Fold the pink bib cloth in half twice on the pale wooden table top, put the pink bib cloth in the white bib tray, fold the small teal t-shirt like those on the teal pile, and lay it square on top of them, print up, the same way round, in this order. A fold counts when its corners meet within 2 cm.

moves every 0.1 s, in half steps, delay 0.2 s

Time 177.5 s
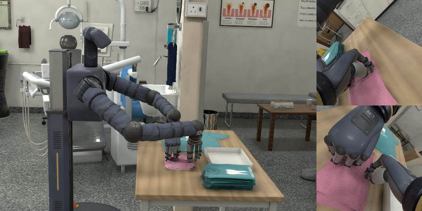C512 R546667736499600500506500600000t517539625i523552626m508552627r488547621l472549609e478618679 L520667739500600500507500600000t516458624i523447627m508448627r487452622l473451609e498610837

R502472501 L497474501e507478505
R503472499 L498474499
R503474499e501482492 L498476499
R503476499e502484494 L497478501500500500500
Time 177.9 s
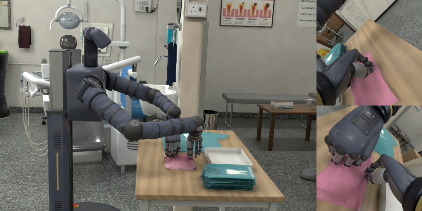C512 R546662736499600500506500600000t517539625i523552626m508552627r488547621l472549609e478616678 L520661739500600500507500600000t516458625i523447626m508449627r487452622l473451609e499607838

R503482499 L497484501
R502488501 L498490499
R502492501
hold
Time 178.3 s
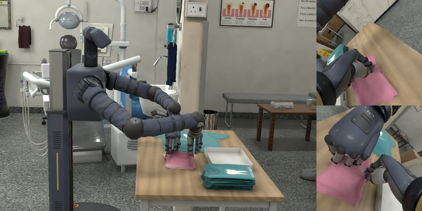C512 R546658736499600500506500600000t517539625i523552626m508552627r488547621l472549609e479613677 L520657739500600500506500600000t516458625i523447626m508449627r487452622l473451609e500605838

L499500502
R503498499
hold
hold
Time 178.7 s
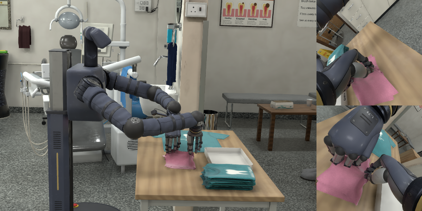C512 R546657736499600500506500600000t517539625i523552626m508552627r488547621l472549609e479613677 L520657739500600500507500600000t516458625i523448626m508449627r487452622l473451609e500605838

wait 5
R503488499 L498490499
R503478499 L498480499
R503474499 L497476501
R501476498 L497478501
L498486499
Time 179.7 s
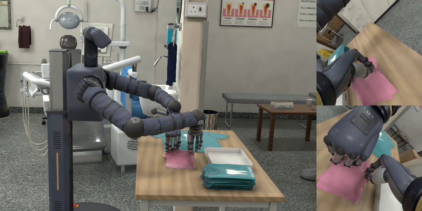C512 R546654736499600500506500600000t517539625i523552626m508552627r488547621l472549609e479612677 L520654739500600500506500600000t516458625i523448626m508449627r487452622l473451609e500603839

R503494499
hold
hold
hold
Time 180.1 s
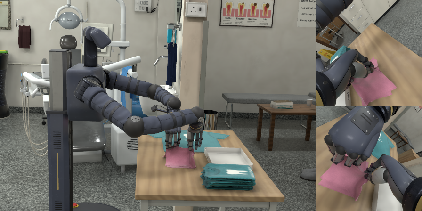C512 R546652736499600500506500600000t517539625i523552626m508552627r488547621l472549609e479612677 L520652739500600500506500600000t516458625i523448626m508449627r487452622l473451609e500602839

R502502501 L497504501
R502508501 L497510501
R503514499 L499518502
R503520499 L500522500
R503524499 L498526499
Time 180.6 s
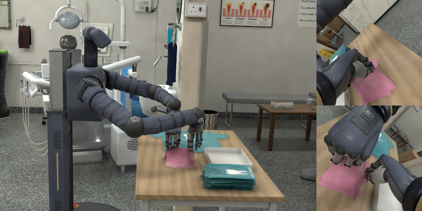C512 R546654736499600500505500600000t517539625i523552626m508552627r488547621l472549609e479612677 L520654739500600500506500600000t516458625i523448626m508449627r487452622l473451609e500603839

R503528499 L498530499
R502528501 L498530499
R500528500 L497530501
R501526498 L497528501
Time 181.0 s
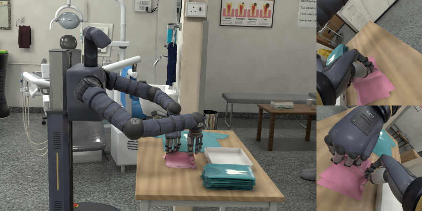C512 R546660736499600500506500600000t517539625i523552626m508552627r488547621l472549609e478615678 L520660739500600500506500600000t516458625i523448626m508449627r487452622l473451609e499607838

R503522499 L498524499
R502518501 L498520499
R500512500 L497514501
hold
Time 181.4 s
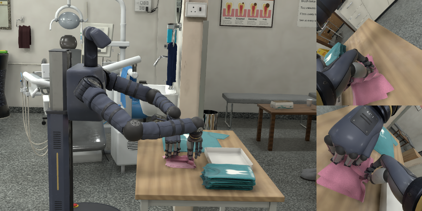C512 R546665736499600500506500600000t517539625i523552626m508552627r488547621l472549609e478617679 L520665739500600500506500600000t516458625i523448626m508449627r487452622l473451609e498610837

R503502499
hold
R502500501
Rt503538480i496477489 Lt504465481m497513493
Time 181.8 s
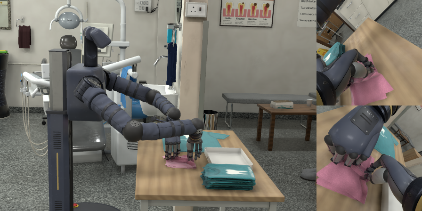C512 R546666736499600500506500600000t517539625i523552626m508552627r488547621l472549609e478617679 L520666739500600500506500600000t516458625i523448626m508449627r487452622l473451609e498610838

Rt501527487i497487494m496493495r499506501l499505501 Lt502476488i497512495m497507495r500495500l498495501
Rt499504497i498504499m496506498r499514501l499513501 Lt500499497i498494499m497494498r500485501l498487501
Rt499486499i499515500m497515499r500524502l500520500 Lt499517500i499485499m498486499r499481500l499479501
Rt499483500i500517500m499515499r500518500l500516500 L500502500t500520500i499483500m499482500r501487500l501482500
Rt499482501i500516499m499515500r501510499l501508499 Lt500520501i499485499m499485500r501492499l501490499
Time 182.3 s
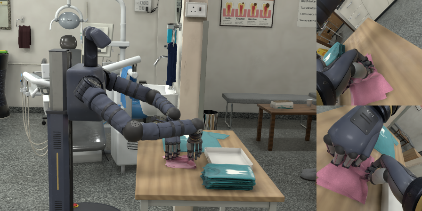C512 R547666736500600500506500600003t516539623i521557626m505557625r487560623l471561610e478617679 L519666739500600500507500600002t515460623i522442626m505443625r487440623l471439610e498610838

Rt500492500i500507499m500507500r500503498l501506499 Lt500508501i499494500m499493500r501495499l501496499
Rt500498500i500501499m500503500 Lt500501500m500499499
Ri500499500r500501500 Li500501500m500501500
Rt500501500l500501500 Ll500499500
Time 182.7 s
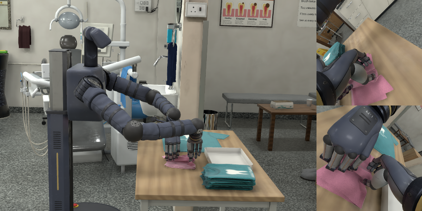C512 R547666736500600500506500600033t515523624i521571625m504570625r487570621l472572609e478617679 L519666739500600500506500600034t515478625i521429625m504429625r488431621l472428609e498610837

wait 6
R500498500 L500498500
R500492500 L500490500
R500482500 L500482500
R500472500 L499474502
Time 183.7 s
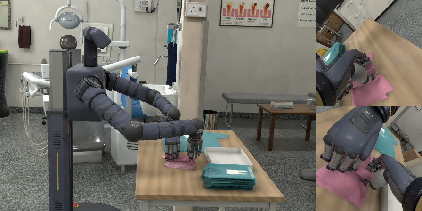C512 R547665736500600500506500600031t515524624i521570625m504570625r487571622l472573609e478617679 L519665739500600500507500600031t515476624i521430625m504430625r488430621l472428609e498610838

R500468500 L499468502e509474506
R498466499498500499500e504482491 L499466502e507474503
R498466495e504480491 L500466504502500501500
R495470481496500500500e499480487 L504472517506498500500
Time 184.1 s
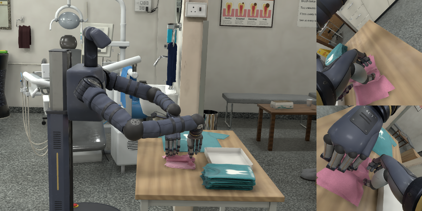C512 R547659736500600500506500600031t515524624i521570625m504570625r487571622l472573609e478614677 L519659739500600500506500600031t515476624i521430625m504430625r488430621l472428609e500605839

R493474469491498501500 L508478527509498499500
R488482465491498501500 L508486533509498499500
R486490466493498501500 L508490533509498499500
R482496471493498501500 L509496532506498500500
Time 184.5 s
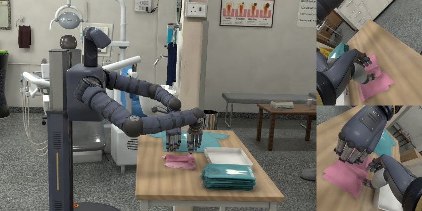C512 R545653730500600495505505600031t515524624i521570625m504570625r487571622l472573609e477610674 L521654745500600505505495600031t515476624i521430625m504430625r488430621l472428609e501601842

R477500476496498500500 L509502530504498500500
R470504479496498500500 L509504530504498500500
R465506479496498500500 L510504528504498500500
R460510482496498500500 L508508527504498500500
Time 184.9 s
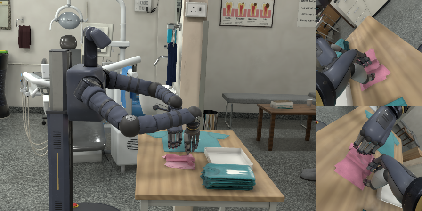C512 R540653724500600491503509600031t515524624i521570625m504570625r487571622l472573609e473609669 L523654752501600510503490599031t515476624i521430625m504430625r488430621l472428609e501600846

R457512485497498501500 L507512525504498502500
R457514489497498501500 L508514523504498502500
R461516495497498501500 L507514520503498499500
R469516496497498501500 L505514515503498499500
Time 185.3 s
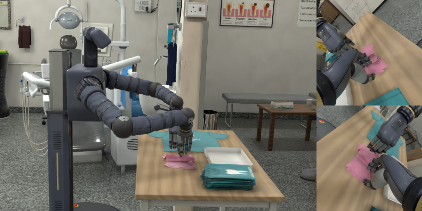C512 R531655720500599488502512599031t515524624i521570625m504570625r487571622l472573609e466609664 L525656757500599513502487599031t515476624i521430625m504430625r488430621l472428609e500601849

R477512497 L504510510
R487506499 L502506505
hold
hold
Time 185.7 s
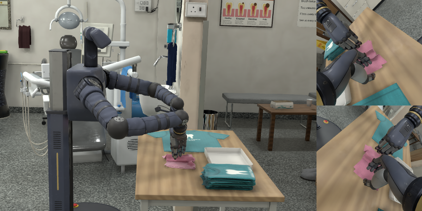C512 R526658720500599487501513599031t515524624i521570625m504570625r487571622l472573609e462610661 L526658760500599514501486599031t515476624i521430625m504430625r488430621l472428609e500602851

hold
hold
hold
L501498498
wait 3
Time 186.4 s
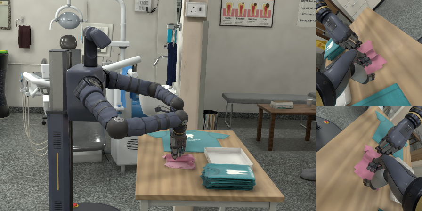C512 R526658720500599487501513599031t515524624i521570625m504570625r487571622l472573609e462609661 L526658760500599514501486599031t515476624i521430625m504430625r488430621l472428609e500602850

R500504500 L499502502
R501508498 L501506503
R502510496 L501512503
R502514494 L503516503
R502518494 L502518505
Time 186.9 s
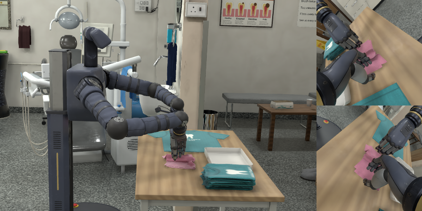C512 R526659719500599487501513599031t515524624i521570625m504570625r487571622l472573609e462610661 L526660760500599514501486599031t515476624i521430625m504430625r488430621l472428609e500602851

R503520497 L502520505
R503522499 L503522503e499506497
R501520498 L502522501e499504497
R501518498 L500518500
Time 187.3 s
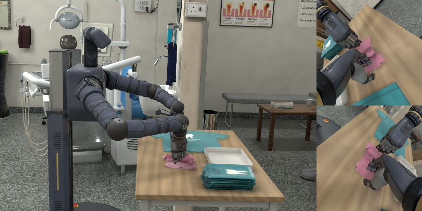C512 R526664719499599487501513599031t515524624i521570625m504570625r487571622l472573609e462611662 L527664761500599514501486599031t515476624i521430625m504430625r488430621l472428609e499604851

R500516500 L499516502
R499512502 L500512500
R499508502 L500508500
R500504500 L500504500
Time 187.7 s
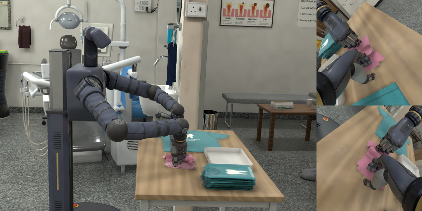C512 R526667718499599487501513599031t515524624i521570625m504570625r487571622l472573609e462613662 L527668761500599514501486599031t515476624i521430625m504430625r488430621l472428609e499606850

hold
hold
R499500497 L500502504
R500500496 L500502506
R501500492 L501502509i500500501
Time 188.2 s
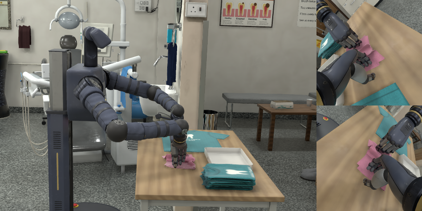C512 R526668718500599487501513599031t515524624i521570625m504570625r487571622l472573609e462613662 L527668761500599513501487599031t515476624i521430625m504431625r488430621l472428609e499606850

R500500489 L500502511
R499500487 L498504514m501499500
R500500485 L500504517
R502500486 L501504518m501500500
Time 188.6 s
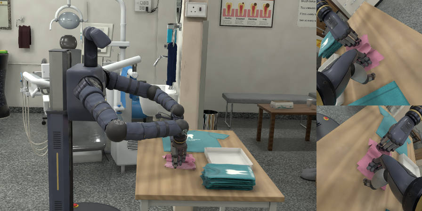C512 R526668716500599487501513599031t515524624i521570625m504570625r487571622l472573609e461612662 L527668763500599513501487599031t515476624i521430626m504430625r488430621l472428609e498606852

R502500486 L501504518m500501500
R500500485 L500504517
R500500485 L500504517m499500500
R499500487 L500504517i501500499
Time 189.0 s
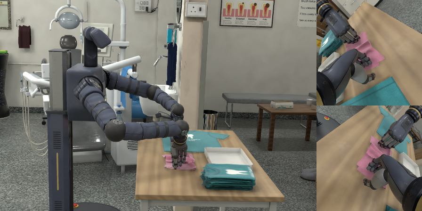C512 R526668713500599487501513599031t515524624i521570625m504570625r487571622l472573609e460612661 L527668766500599513501487599031t515476624i521430626m505430625r488430621l472428609e498606855

R500500489 L498504514
R501500492 L500504511
R500500494 L501502509
hold
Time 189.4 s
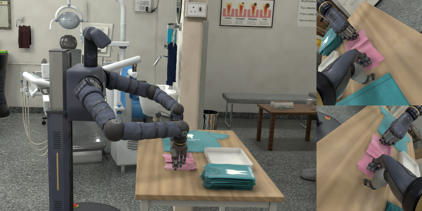C512 R526668710500599487501513599031t515524624i521570625m504570625r487571622l472573609e459611660 L527668769500599513501487599031t515476624i522430625m504430625r488430621l472428609e497606858

Li499500500
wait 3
L499502502i500500501
R500502500 L501502503
L502502505
L501504507m501501500
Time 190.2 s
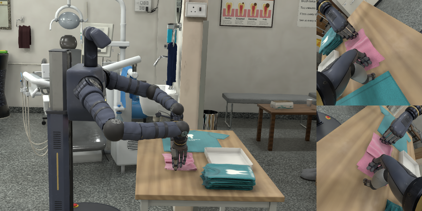C512 R526668710500599487501513599031t515524624i521570625m504570625r487571622l472573609e459611660 L527668770500599513501487599031t515476624i521430625m504430625r488430621l472428609e497606858

L503504510
R500502500 L503504510
L503504510
L505504509
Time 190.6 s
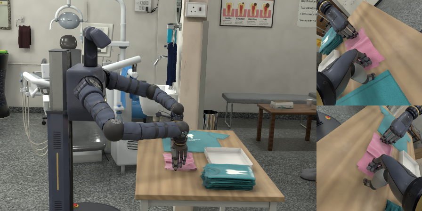C512 R526668710500599487501513599031t515524624i521570625m504570625r487571622l472573609e459611660 L527668771500599513501487599031t515476624i521430626m505430625r488430621l472428609e497606860

Ri500500501m500500501 L507504509m499500500
L506504511
L504504510
L505504509
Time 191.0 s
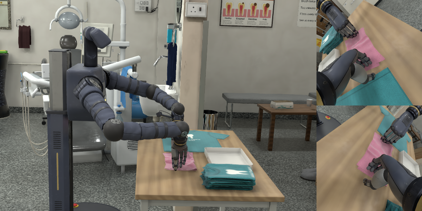C512 R526668710500599487501513599031t515524624i521570625m504570625r487571622l472573609e459611660 L528668772500599513501487599031t515476624i521430626m504430625r488430621l472428609e497606861

Ri501500500 L507504509
L507504509i500502499
hold
L505504504
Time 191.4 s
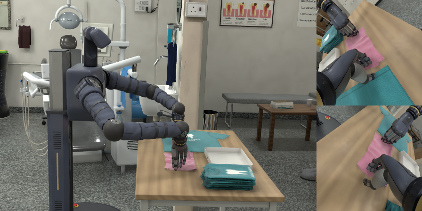C512 R526668710500599487501513599031t515524624i521570626m504570626r487571622l472573609e459611660 L529668774500599513501487599032t515476624i521429626m504430625r488430621l472428609e496606861

L503504503
Ri500500499
Rm499500499
Lm500499500
Ri500501500
hold
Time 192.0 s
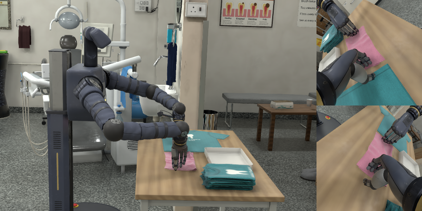C512 R526668710500599487501513599031t515524624i521570625m503570625r487571622l472573609e459611660 L529668775500599513501487599031t515476624i521430625m504430625r488430621l472428609e496606862

R500500500 L501502503i500501501m501499501
R500492500500502500500 L501494503500498500500
R500484500500506500500m501500501 L502486501500494500500
R500474500503510499500 L502476501498490499500m500501500e503480508
R500470500503514499500 L500468500498486499500i500499499
R504472502503520499500 L502472501498478499500
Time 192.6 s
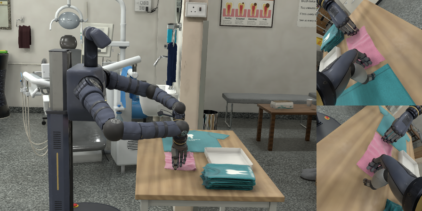C512 R526666710499599487504513599032t515524624i521570625m504570625r487571622l472573609e458610659 L530666775500599513498487599031t515476624i521431626m505429626r488430621l472428609e497604863

R507476503503526499500e489486489 L505480498496472498500
R510480502503530499500e489486489 L510484497496468498500
R514482503503532499500e490490492 L514484497498468499500
R517484505503532499500e497494497 L519484497498468499500
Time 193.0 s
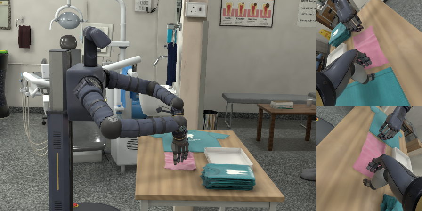C512 R527660710498599489521511597032t515524624i521570625m504570626r487571622l472573609e456607657 L530661775498599511480489597031t515476624i521430625m504430626r488430621l472428609e497601866

R521484506503530497500e499494497 L519488495496468498500
R523486507503530497500 L522490494496468498500
R523488507503532499500 L524490495496468498500
R523490507503530499500 L524492495498468499500
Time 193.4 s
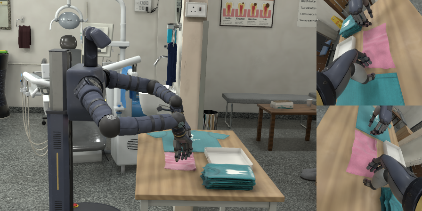C512 R531656711497600492544508590032t515524624i521570625m504570626r487571622l472573609e455606656 L535658774497600508456492590031t515476624i521430625m504430626r488430621l472428609e497599865

R523492507503530497500 L522494494498468499500
R523494507503532497500 L520496493497468497500
R521498506503532499500 L520498493497468497500
R520500504501530498500 L518500492498468499500
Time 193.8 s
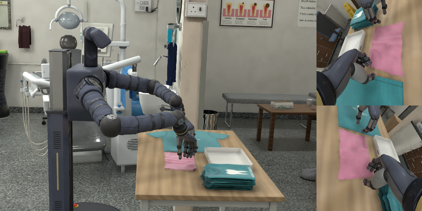C512 R537654713497600495564506577032t515524624i521570625m504570626r487571622l472573609e456606657 L540656772496600505435494576031t515476624i521430625m504430626r488430621l472428609e498600863

R520500504502530496500 L516502493498468499500e506498481
R518502503502532496500 L516502493499468497500
R518504503501532498500 L516502493500468496500
R518506503501532498500 L516506492499468497500
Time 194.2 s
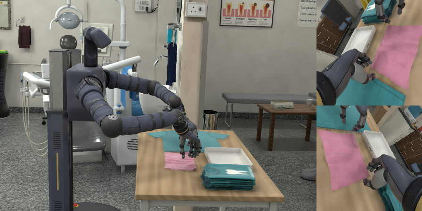C512 R541654714497600498580504559032t515524624i521570625m504570626r487571622l472573609e457607657 L544656770496600502419496558031t515476624i521430625m504430626r488430621l472428609e499600859

R520508504502532496500 L515508491499468497500
R518512503502532496500 L515508491499468497500
R518512503501532498500 L515510491499468497500
R516512502501530498500 L513510490501470498500
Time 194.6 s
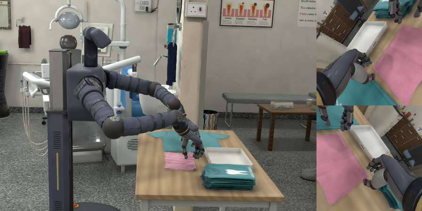C512 R546656714499600499593502538032t515524624i521570625m504570626r487571622l472573609e459610659 L547657769498600501407498536031t515476624i521430625m504430626r488430621l472428609e499602853

R514512502501526498500 L512510492501476498500
R512508503501518498500 L509508495501482498500
R508506501499512497500 L506506496501488498500e502498486
hold
